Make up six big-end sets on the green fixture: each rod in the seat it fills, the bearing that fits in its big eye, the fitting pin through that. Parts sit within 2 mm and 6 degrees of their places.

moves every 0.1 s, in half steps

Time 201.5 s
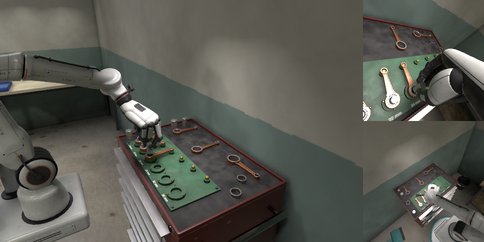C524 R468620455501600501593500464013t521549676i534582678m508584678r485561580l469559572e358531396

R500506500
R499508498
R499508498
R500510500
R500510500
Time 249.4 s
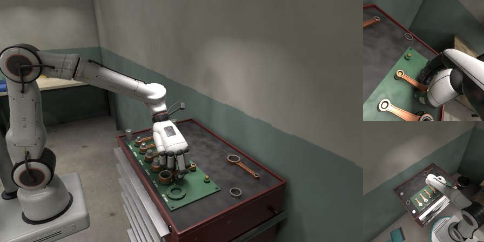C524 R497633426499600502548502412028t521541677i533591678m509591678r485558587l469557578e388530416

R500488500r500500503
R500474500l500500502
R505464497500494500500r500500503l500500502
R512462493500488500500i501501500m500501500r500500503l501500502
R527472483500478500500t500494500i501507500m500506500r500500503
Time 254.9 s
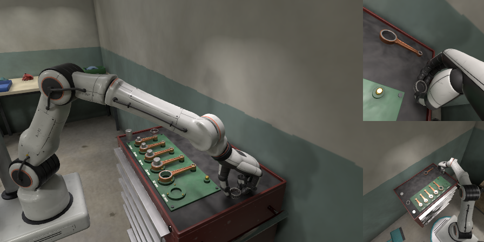C524 R548636401500600501595500532032t522538676i534592678m509592678r486557586l470556578e421542403

R496486500t501510498r500501496l500501497
R492464503r500501496l500501497
R472444508500498500500r500501497l500501497
R442440517499494503500
R417454526499492506500t500511498r499502498l500501498
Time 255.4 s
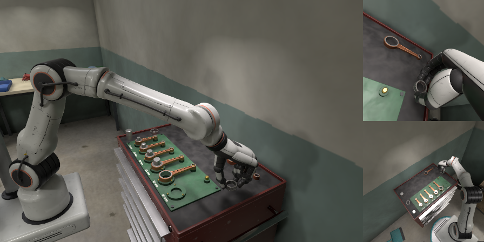C524 R542627403499600500594501534032t522538676i534592678m509592678r486558581l469558573e414538404

R402478532498492508500
R395496535498492508500
R393498536498490508500r500502499
R391498537498490508500
R392500534498490508500
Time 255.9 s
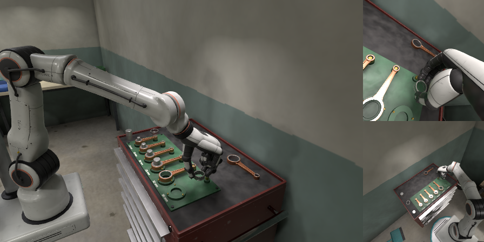C524 R514624412495600498591505541032t521539676i534592678m509593678r486561579l469559572e391530409

R393500533499490510500
R396500534499490510500
R409502531498492508500
R431504522498494508500
R457504515
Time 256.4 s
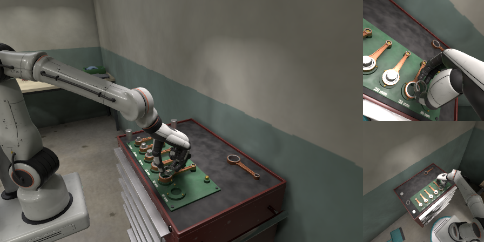C524 R489624420491599495588510547032t521539676i534592678m509593678r486561579l469559572e370529411

R481504507
hold
hold
hold
hold
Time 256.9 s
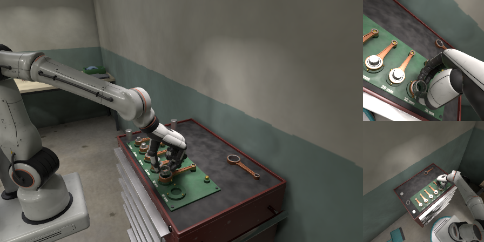C524 R487625421489599496587512547032t521539676i534592678m509593678r486561579l469559572e369529411

hold
R502500499
hold
hold
hold
R500506500499500503500
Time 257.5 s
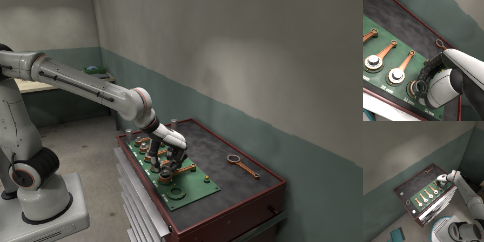C524 R487625421488599496587512547032t521539676i534592678m509593678r486561579l469559572e370529411

R500510500
R500512500499500503500
R498508501
R501504502501500497500
R503502501503500493500
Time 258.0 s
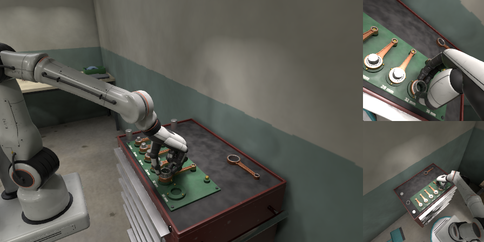C524 R487628421488599496587513548032t521539676i534592678m509593678r486561579l469559572e371529411

R500502500506500491500
R494502499507500489500
R493502497505500490500
R493502497505500492500
R496500498
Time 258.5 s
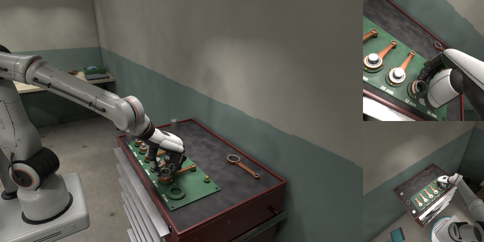C524 R487628421496600501588503548032t521539677i534591678m508592678r486561579l469559572e367529412

hold
hold
R499500498498500497500
R497500499499500494500
R498498501500500496500
hold
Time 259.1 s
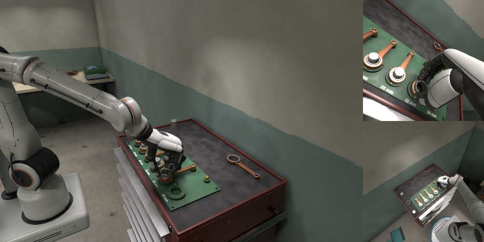C524 R487628421499600500588501548032t521538677i534591678m508592678r486561579l469559572e365529412

hold
hold
R499500498t500506499i499497500m500498500
Rt500501500i500499500m500499500
Rt500499500i500501500m500501500
Rt500498500i500502500m500502500
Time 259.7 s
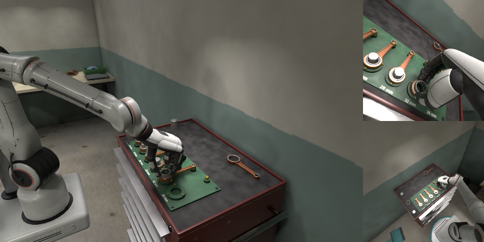C524 R487628421499600500588501548034t521537677i534592678m509593678r486561579l469559572e365529412

Rt500498500i500503500m500502500
Rt500498500i500503500m500503500
Rt500496500i500506500m500505500r500498505l501498505
Rl500498504
Rt501498500r500497509l501498508
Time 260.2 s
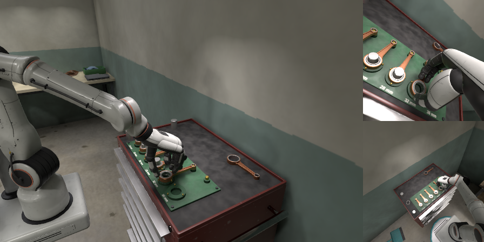C524 R487628421499600500588501548045t521533677i534599678m509599678r486559583l469557575e365529412

Rr500499506l501499504
Rr500500505
Rr500500503l500500502
Rr500500503
Rl500500502
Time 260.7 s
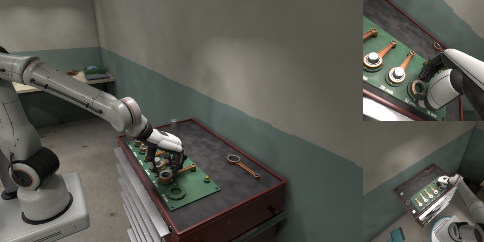C524 R487628421499600500588501548046t521532677i534600678m509600678r486558592l469556581e365529412

Rr500499502l501500502
R493490511t500501500i500499500r500499502l501499503
R482474528t500505499i500497499m500498499r500499500l501500501
R468460551t500503500i500497500m500497500r500500501l500500501
R455456572i500499500m500499500
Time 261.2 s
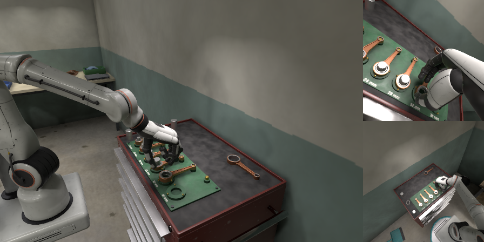C524 R482622429499600500588501548040t521536676i534597678m509597678r486557594l470556584e358530412

R447466585t500505499i500497499m500498499r500500498l500500499
R444484589t500501500i500499500m501500500r499500500l501500501
R444496589t500503500i500498500m500498500r500500499l501500500
R444500591t500499501i500500501m500499501r500500501l500500501
R444500591t500502500i500499500m500499500
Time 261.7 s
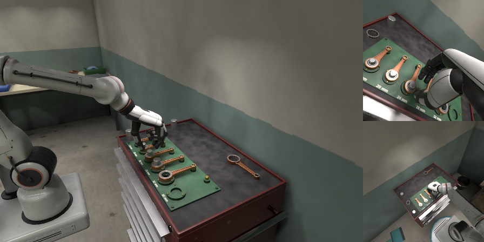C524 R467619453499600499588501548036t521538677i534595678m509596678r486557593l470556584e345534402

R445500590t500499500i500501500
R445500590
R444502591
R444500591
R445500590i500499500
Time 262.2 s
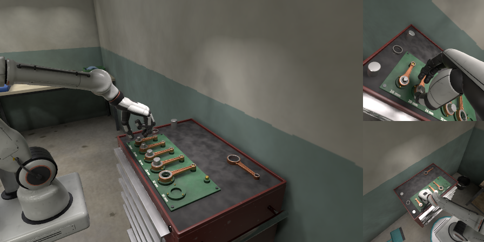C524 R452619477500600499588500548037t521537677i534596678m509596678r486557594l469556584e350535389

R445502590503498501500
R444504591
R444508589504500502500
R445516586
R456516570
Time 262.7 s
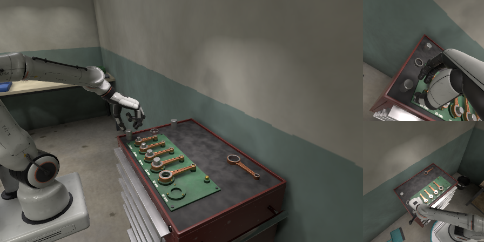C524 R437621501500600500588500547037t521537677i534595678m509596678r486557594l469556584e364532390

R472514546
R486508523
hold
hold
hold
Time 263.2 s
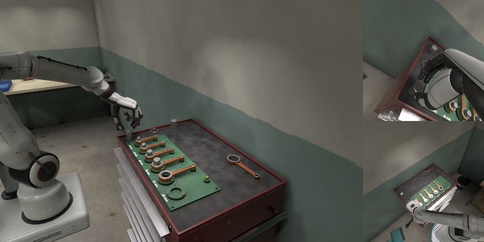C524 R434623506499600501588500548037t521537677i534595678m509596678r486557594l469556584e368530394

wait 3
R503498498
hold
hold
R499500498
R499502498
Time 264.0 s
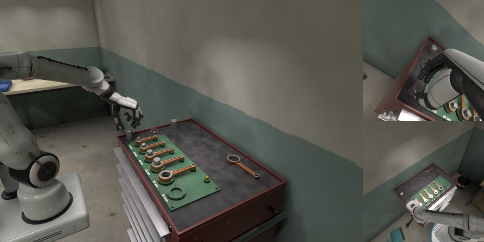C524 R434623506499600501588500548037t521537677i534595678m509596678r486557594l469556584e368530394

R501508497
R501516497
R501522497
R499524498
R500520500
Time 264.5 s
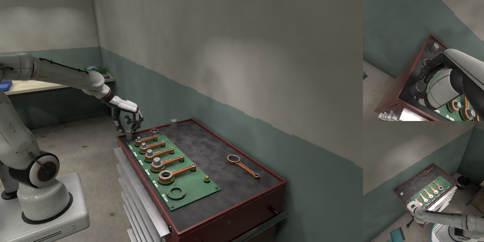C524 R434628506499600501588500548037t521537677i534595678m509596678r486557594l469556584e368530396

R502514499
R501506497
hold
hold
Rt500503500i500497500m500498500
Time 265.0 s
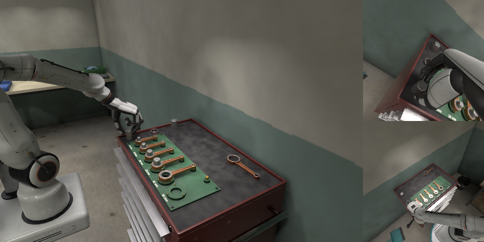C524 R434629506499600501588500548037t521537677i534595678m509596678r486557594l469556584e369530396

Rt500505500i500495500m500496500
Ri500495500m500496500
Rt500504500i500495500m500496500
Rt500504500i500498500m500496500
Rt499500500i500500499m500495500
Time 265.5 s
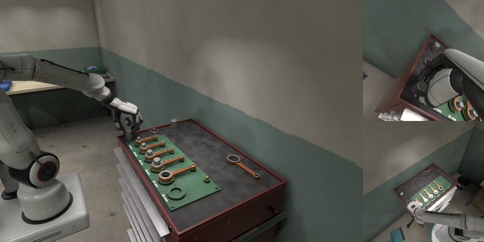C524 R434629506499600501588500548026t522543677i534590678m509590678r486557594l469556584e369530396

Rt500506498i499495499m500497499
Rt502520494i498489497m499492496r500500496l501500497
Rt503527491i498486496m499489495l501501496
Rr500500496
Rt502526492i498486496m500489496r500500496l501501496
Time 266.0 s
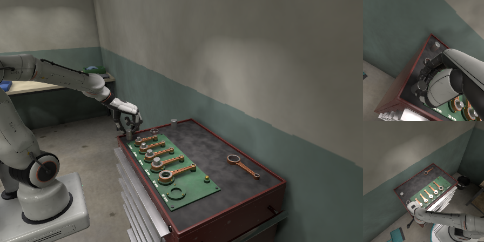C524 R434629506499600501588500548022t522545676i534588678m508588677r486557589l470557581e369530396

Rr500500496
Rt502527491i498485495r500501496l501501497
R502496499t503528490m500488495r500501496l500501497
R500478500i497484495r500501496l500501497
R501452497t503531489i497483494m499486494r499501496l500501497
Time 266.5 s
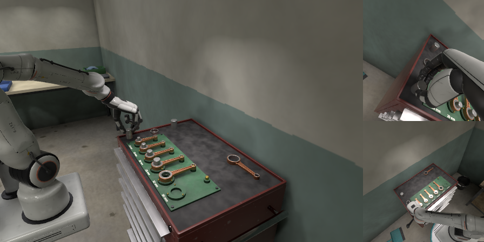C524 R434627506499600501588500548022t522545676i534588678m509588677r486558583l470558575e368530396

R507426489t504534487i496481493m499485493l500501497
R516416473t504535486m499484493r499502498
R531436448r500502498
R545468425i497480493
R554488412
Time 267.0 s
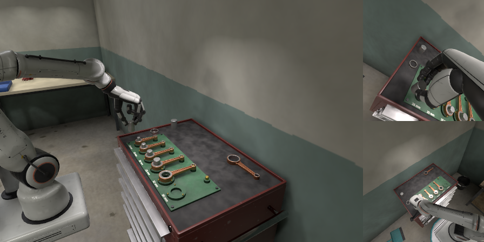C524 R442612493499600501588500548021t522546676i534588678m508588677r486560580l469559572e361533388

R555494410
R556496409
R555496407499500498500
R556496409
R556498409
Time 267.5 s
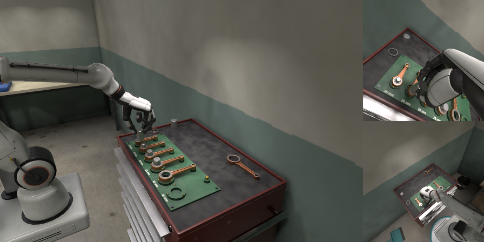C524 R457612468499600502587500549021t522546676i535588678m508588677r486560580l469559572e346536391

R555500410
R553498408
R555498407
R556498409499502498500
R558498408
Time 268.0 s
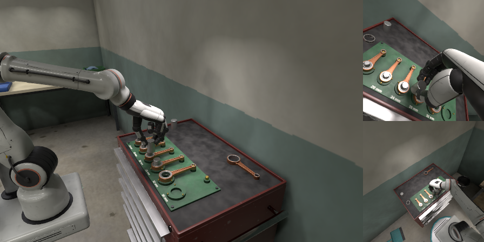C524 R472612444499600503588499548021t522546676i535588678m508588677r486560580l469559572e344534405

R555500407
R553504411
R550508414
R541518430
R529526449
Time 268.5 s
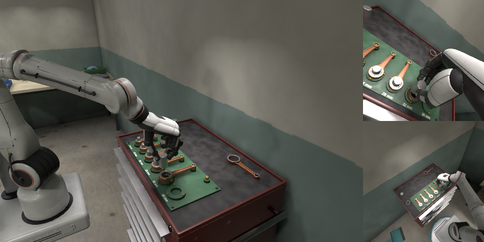C524 R486615422499600503588499548021t522546676i535588678m508588677r486560580l469559572e358530413

R515524474
R503516493
R498508501
hold
R498498501499500498500
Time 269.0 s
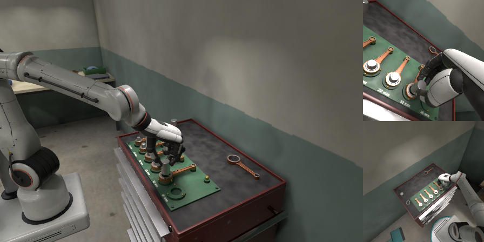C524 R487618420500600502588499548021t522546676i535588678m508588677r486560580l469559572e362530413

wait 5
R498496501
hold
hold
R500498500
hold
R500500500i496479492r499501499
